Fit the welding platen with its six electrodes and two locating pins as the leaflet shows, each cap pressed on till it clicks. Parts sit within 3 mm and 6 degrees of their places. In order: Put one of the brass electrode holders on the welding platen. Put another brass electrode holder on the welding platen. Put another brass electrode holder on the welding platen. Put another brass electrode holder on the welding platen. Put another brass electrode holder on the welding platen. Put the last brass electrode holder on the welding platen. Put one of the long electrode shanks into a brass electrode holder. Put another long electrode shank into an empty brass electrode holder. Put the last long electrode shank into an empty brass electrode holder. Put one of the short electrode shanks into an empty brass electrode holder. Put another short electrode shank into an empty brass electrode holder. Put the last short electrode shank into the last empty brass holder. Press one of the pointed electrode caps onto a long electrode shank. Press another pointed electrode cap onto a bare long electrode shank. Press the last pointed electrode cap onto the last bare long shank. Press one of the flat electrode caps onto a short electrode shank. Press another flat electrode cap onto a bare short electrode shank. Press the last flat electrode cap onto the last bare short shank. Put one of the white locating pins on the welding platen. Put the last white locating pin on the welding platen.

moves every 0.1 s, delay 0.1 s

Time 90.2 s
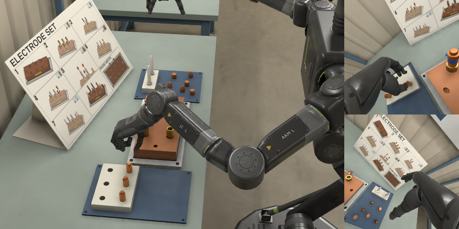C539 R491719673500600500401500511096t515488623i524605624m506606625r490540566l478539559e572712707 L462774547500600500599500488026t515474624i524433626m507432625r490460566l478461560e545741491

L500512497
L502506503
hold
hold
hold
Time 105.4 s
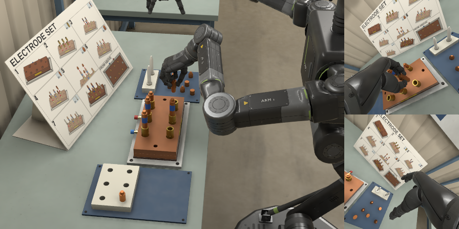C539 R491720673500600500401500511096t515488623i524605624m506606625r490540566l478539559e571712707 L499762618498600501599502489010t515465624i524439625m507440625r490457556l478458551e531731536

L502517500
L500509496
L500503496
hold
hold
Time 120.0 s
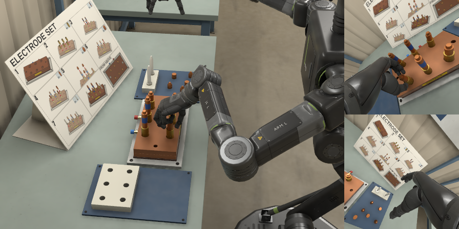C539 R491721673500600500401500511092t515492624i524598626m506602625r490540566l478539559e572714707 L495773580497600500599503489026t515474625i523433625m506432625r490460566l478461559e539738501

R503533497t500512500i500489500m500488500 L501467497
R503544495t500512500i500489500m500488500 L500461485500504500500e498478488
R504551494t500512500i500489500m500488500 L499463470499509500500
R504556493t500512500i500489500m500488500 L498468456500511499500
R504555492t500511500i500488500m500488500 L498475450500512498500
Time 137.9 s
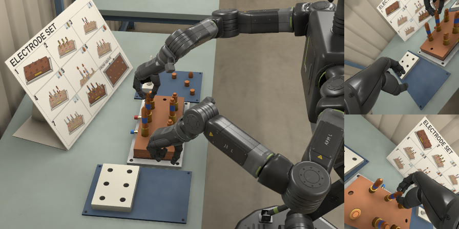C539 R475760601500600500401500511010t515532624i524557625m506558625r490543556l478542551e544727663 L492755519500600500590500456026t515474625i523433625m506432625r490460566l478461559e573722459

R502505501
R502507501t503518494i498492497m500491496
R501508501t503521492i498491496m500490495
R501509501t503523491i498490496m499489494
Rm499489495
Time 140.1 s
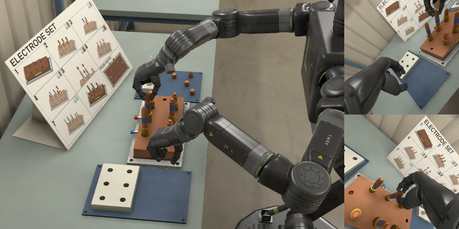C539 R475760601500600500401500511013t513531624i524557625m504560624r490543556l478542551e544726663 L491755519500600500590500456026t515474625i523433625m506432625r490460566l478461559e573722459

R503482503t500495500i500507500m500506500r500499501l500499501e499495499
R506478509t501496500i500508500m501505500r500498504l500500503
R509477517m502504501r500499503l500499504
R515485532t501499501m502502501r500499507l501498506
R521494545i500502501r500499505
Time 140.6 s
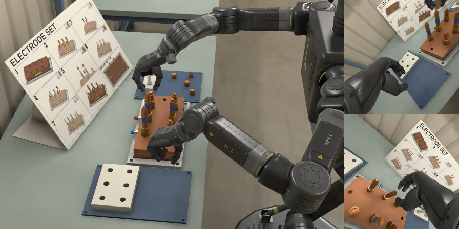C539 R477751605500600500401500511025t514526624i524566625m505566625r490541559l478541554e546723669 L492755519500600500590500456026t515474625i523433625m506432625r490460566l478461559e573722459

R526504551r500499505l500500502
R526508551r500500502l500500502e527511545
R525512549r500500502e530512543
R524514548l501499502e533510541
R524516548e536508540
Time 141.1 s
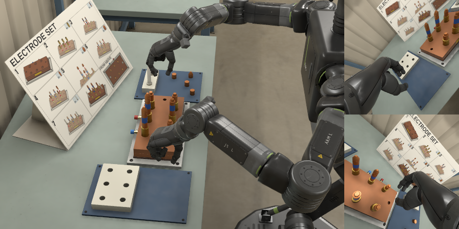C539 R489755630499600500401500511026t514526625i524568626m506567625r490540566l478540559e560728693 L492755519500600500590500456026t515474625i523433625m506432625r490460566l478461559e573722459

R524516548
R524518549
R524518548
R524520548
R523521546
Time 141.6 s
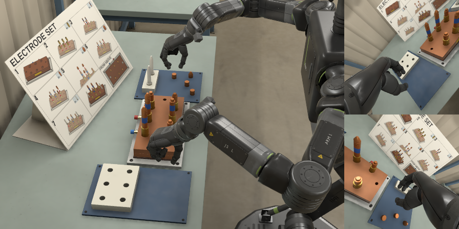C539 R501764655500600500401500511026t514526625i524568626m506567625r490540566l479539560e581730711 L492755519500600500590500456026t515474625i523433625m506432625r490460566l478461559e573722459

R523523545
R523525544
R521526542
R519527539
R516525533
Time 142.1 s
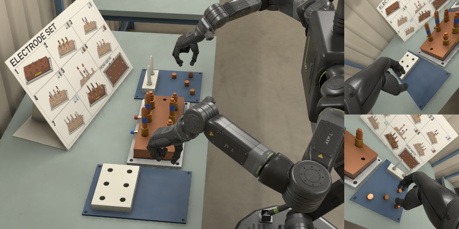C539 R512777677500600500401500511026t514526625i524568626m506567625r490540566l479539560e603727720 L492755519500600500590500456026t515474625i523433625m506432625r490460566l478461559e573722459

R514523527
R507518514
R501512502
R498506496
hold
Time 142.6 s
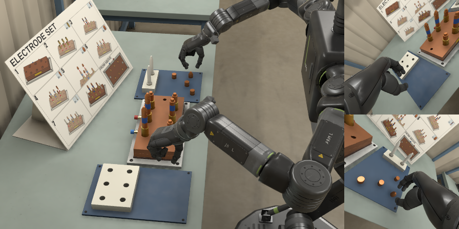C539 R516786686500600500401500511026t514526625i524568626m506567625r490540566l479539560e608726722 L492755519500600500590500456026t515474625i523433625m506432625r490460566l478461559e573722459

hold
R501499500
hold
R501502500
R500509499
R500514499
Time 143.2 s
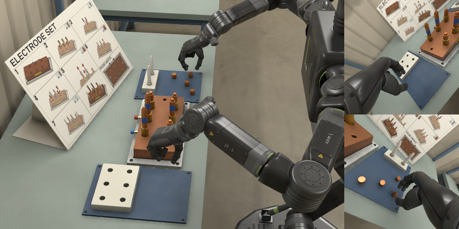C539 R515788685500600500401500511026t514526625i524568626m506567625r490540566l479539560e608727721 L492755519500600500590500456026t515474625i523433625m506432625r490460566l478461559e573722459

R500516500
R501513500t501506500i500493500m500495501
R501510500m500495501
R501506500t500506500i500493500m500495500
R500502500t500506499i500493499m500493499
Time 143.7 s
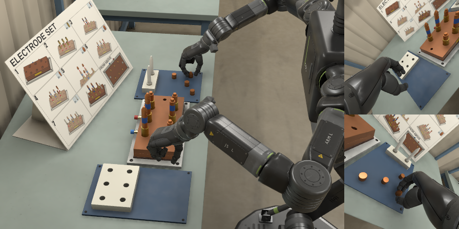C539 R516795685500600500401500511015t515531625i524561626m506562626r490540566l479539560e607729721 L492755519500600500590500456026t515474625i523433625m506432625r490460566l478461559e573722459

Ri500493499m500494499
Rt500502499i499498499m500499499
Rt501510497i498496498m500497498r500500499l500500499
R500498500t502518494i498493497m500494496r500500497l500500497
R500491500t502522493i498490497m500491496l501500497
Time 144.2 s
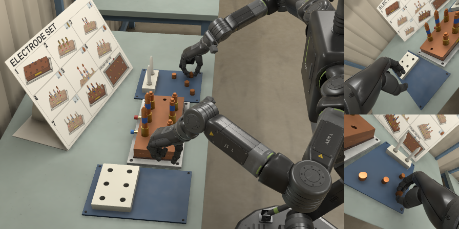C539 R515795685500600500401500511011t515533624i524559625m506560625r490540565l479539559e607729721 L492755519500600500590500456026t515474625i523433625m506432625r490460566l478461559e573722459

R500483499t502520493r500500497
R499473493i498489496r500500497l501501497
R497467483m499491496
R493464470r500500497
R491465459r500500497l500500498
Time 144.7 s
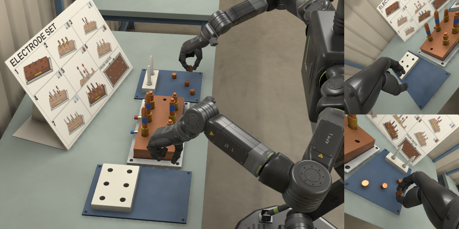C539 R514782679500600500401500511010t515534624i524558625m506560625r490540561l479540555e604728720 L492755519500600500590500456026t515474625i523433625m506432625r490460566l478461559e573722459

R489467452
R489468450r500501497l500500498
R489471448 L500499500500501500500
R489473448
R488475447r500501499l500501499 L501499500500500500500
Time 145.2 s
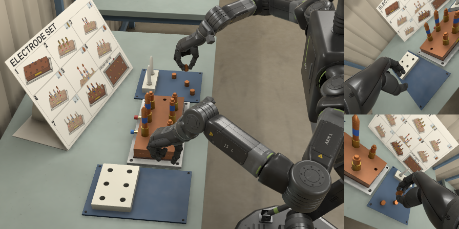C539 R508766653500600500401500511010t515534624i524558625m506560625r490541557l479540552e583732711 L492755519500600500589500455026t515474625i523433625m506432625r490460566l478461559e573722459

R488476447
R489478446
R489479445r499501499l500501499
R489480445
R488482445
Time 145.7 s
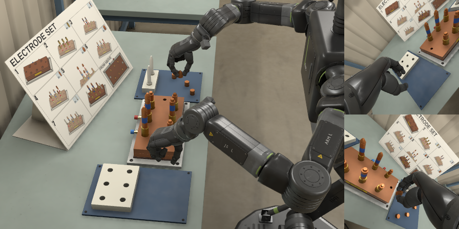C539 R502756625500600500401500511010t515534624i524558625m506560625r490542556l478542551e559730691 L492755519500600500590500456026t515474625i523433625m506432625r490460566l478461559e573722459

R488486446
R489491449
R491497454
R493503461e485489470
R497507480e493492486
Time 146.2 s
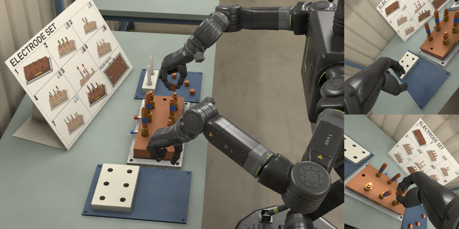C539 R497753600501600500401501511010t515534624i524558625m506560625r490542556l478542551e546725670 L492755519500600500590500456026t515474625i523433625m506432625r490460566l478461559e573722459

R500507497e499498499
R502505505
hold
hold
hold
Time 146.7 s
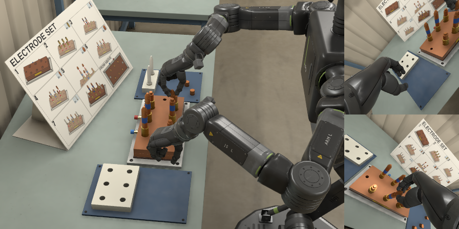C539 R496755599500600500401500511010t515534624i524558625m506560625r490542556l478542551e546725670 L492755519500600500590500456026t515474625i523433625m506432625r490460566l478461559e573722459

hold
R501500501
R501502501
R501504501
R502505501
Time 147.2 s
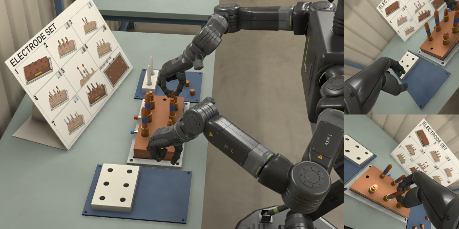C539 R496756599500600500401500511010t515534624i524558625m506560625r490542556l478542551e546726670 L492755519500600500590500456026t515474625i523433625m506432625r490460566l478461559e573722459

R502505501
R501505501
R501504501
R501504501
R501503501
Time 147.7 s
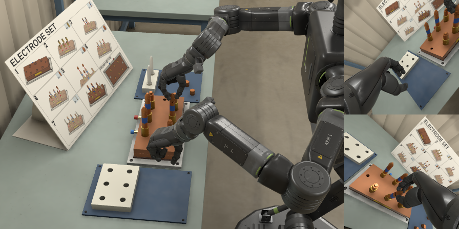C539 R496759599500600500401500511010t515534624i524558625m506560625r490542556l478542551e547727670 L492755519500600500590500456026t515474625i523433625m506432625r490460566l478461559e573722459

R501502501
hold
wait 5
R502500501t503521492i497488495m500490495r500501500
R502502501t503522491m500489495
R501504501
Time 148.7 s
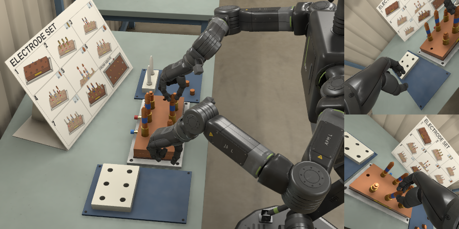C539 R497760599500600500401500511010t515534624i524558625m506560625r490543556l478542551e547727670 L492755519500600500590500456026t515474625i523433625m506432625r490460566l478461559e573722459

R501506501i497487495
R501508501
R502509501
R502510501
hold
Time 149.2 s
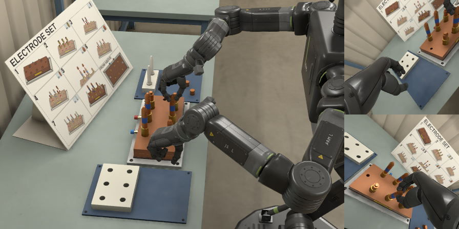C539 R496761599499600500401499511009t515534624i524558625m506560625r490543556l478542551e547728670 L492755519500600500590500456026t515474625i523433625m506432625r490460566l478461559e573722459

hold
R502505501t502515495i498492497m500493497
R502500501t500504499i500498499m500498499
R501498501t500499500i500501500m500501500
R501497501t500499500i500501500m500501500
R501491501500499500500t500498500i500502500m500502500
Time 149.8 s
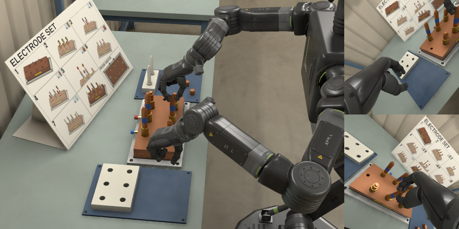C539 R496760599500600500401500511013t515532624i524560625m506561625r490543556l478542551e547727670 L492755519500600500590500456026t515474625i523433625m506432625r490460566l478461559e573722459

R502484502t500498500i500502500m500502500
R504476507t500495500i500507500m500506500r500499502l500499501
R506475514m500505500r500500504l501497503
R510485529r500499503l500499504
R515500541r500498506l500499503e519506537
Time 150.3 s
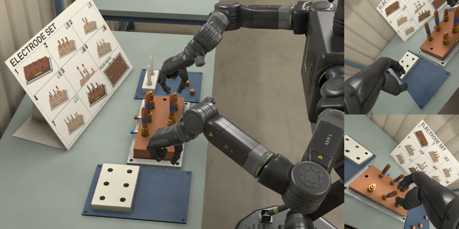C539 R498752602500600500401500510024t515527624i524567625m506567625r490542559l478540553e548723675 L492755519500600500590500456026t515474625i523433625m506432625r490460566l478461559e573722459

R517512548l501499506e525511541
R517517547r500500504e529512541
R517520546i499500500r500500502e532512539
R517523544r500500502
R516526542
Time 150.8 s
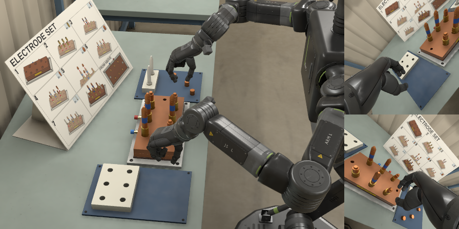C539 R506759626500600500401500510026t515527624i524568625m506567625r490541565l479539559e563729696 L492755519500600500590500456026t515474625i523433625m506432625r490460566l478461559e573722459

R515527542
R515529541
R515531540
R514533537
R512532534
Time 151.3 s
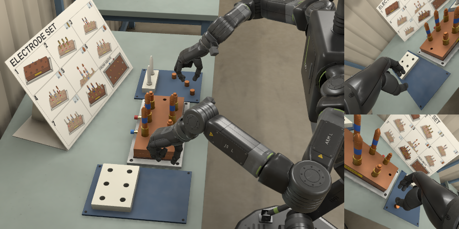C539 R513774646500600500401500510026t515527624i523568625m506567625r490540566l479539559e583732711 L492755519500600500590500456026t515474625i523433625m506432625r490460566l478461559e573722459

R510529527
R508526521
R504519510
R501512502
R499505497
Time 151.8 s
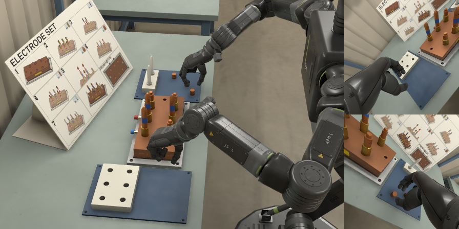C539 R516787657500600500401500510026t515527624i523568625m506567625r490540566l479539559e592733715 L492755519500600500590500456026t515474625i523433625m506432625r490460566l478461559e573722459

hold
hold
hold
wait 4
R500504500
R500509499
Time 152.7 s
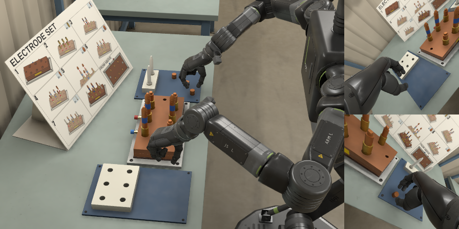C539 R516788656500600500401500510026t515527624i523568625m506567625r490540566l479539559e591734715 L492755519500600500590500456026t515474625i523433625m506432625r490460566l478461559e573722459

R501512499
R501512500t500502500i500497500m500498500
R501509500t500504500i500495500m500496500
R501506500
Rt500503500i500495500m500496500
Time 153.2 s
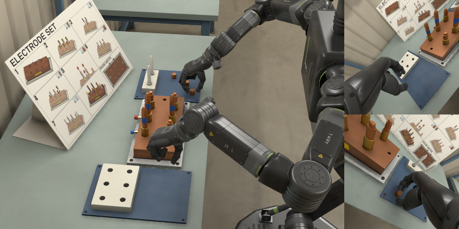C539 R516794656500600500401500510020t515529624i523564625m506565625r490540566l479539559e591736714 L492755519500600500590500456026t515474625i523433625m506432625r490460566l478461559e573722459

Rt500503500i500495500m500496500
Rt500503500i500495500m500496500
Rt500503500i500494500m500496500
Rt500502499i500498499m500499499
Rt501510497i499495498m500496498r500500499l500501499
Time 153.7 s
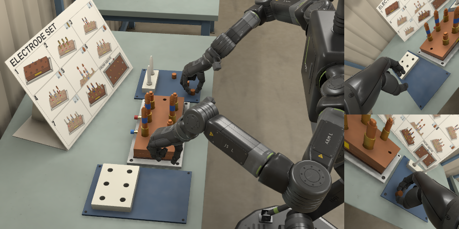C539 R516794656500600500401500510013t515531624i524559626m506560625r490540566l479539559e591736714 L492755519500600500590500456026t515474625i523433625m506432625r490460566l478461559e573722459

Rt502518494i498493497m499494497r500500497l500500497
Rt502520494i498491497m499492497l501500497
Ri498490497m499491497r500500497l501500497
R500496500i498489496m500491496r500500497l501501497
R500489500t502517494
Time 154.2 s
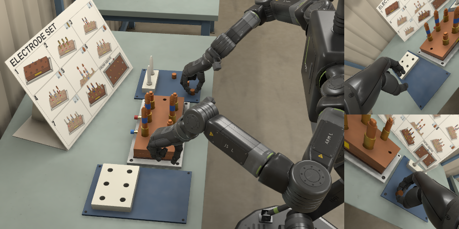C539 R516794656500600500401500510010t515534624i523559626m506560625r490540562l479539556e591736714 L492755519500600500590500456026t515474625i523433625m506432625r490460566l478461559e573722459

R499479498r500500497l500500498
R498470494r500501497l500500498
R496463486
R494459477
R492457470r500501498l500501499
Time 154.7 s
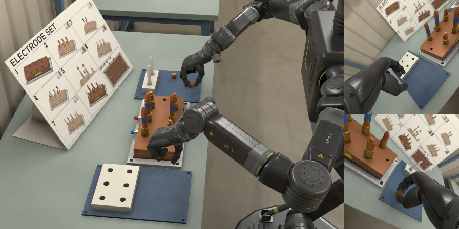C539 R515781652500600500401500510010t515533624i523558625m506559625r490541558l479540553e586733712 L492755519500600500590500456026t515474625i523433625m506432625r490460566l478461559e573722459

R490460465
R489463461
R489466458
R488469457t501518493r499501499l500501499
R488471456
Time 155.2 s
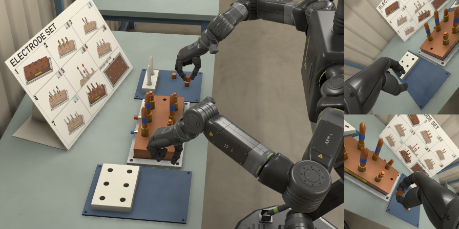C539 R509763633500600500401500510010t515533624i523558625m506559625r490542557l478541552e566729699 L492755519500600500590500456026t515474625i523433625m506432625r490460566l478461559e573722459

R487474454
R487477453
R487480452
R487483451
R487489451
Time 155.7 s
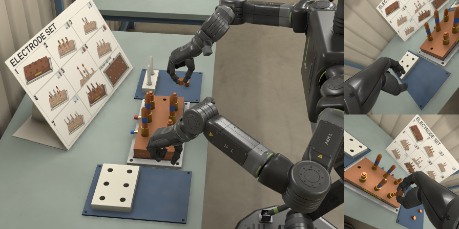C539 R502751608500600500401500511010t515533624i523558625m506559625r490543556l478542551e549723676 L492755519500600500590500456026t515474625i523433625m506432625r490460566l478461559e573722459

R487495450e480487453
R487505453e485488458
R488516458
R491524467
R495528478
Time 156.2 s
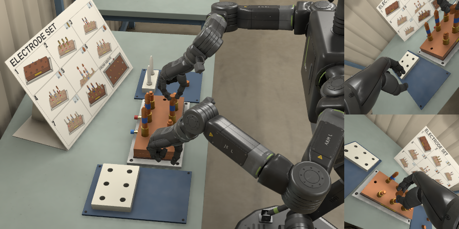C539 R495754584501600500401501510010t515534623i523558625m506560625r490543556l478542551e542720655 L492755519500600500590500456026t515474625i523433625m506432625r490460566l478461559e573722459

R498524490
R501517499
R502508504
R502502504
hold
